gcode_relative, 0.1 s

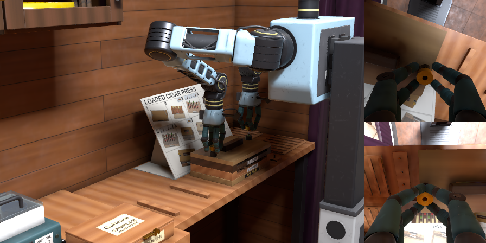R 331 -169 132, 0 0 -100, 1 100 0, 0, tips 19 -6 129, 19 7 130, -19 9 130, -19 -10 130. L 334 67 113, 0 0 -100, -29 96 0, 22, tips 19 19 132, 19 -19 131, -19 -19 131, -19 18 131. Base. Camera -542 1418 617, 58 -78 -25, -80 -60 -1

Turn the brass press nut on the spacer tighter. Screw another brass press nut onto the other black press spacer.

T2 G91 G1 X-0.3 Y-0.3 Z-0.3 A0.0 B0.0 C1.9 S19.5
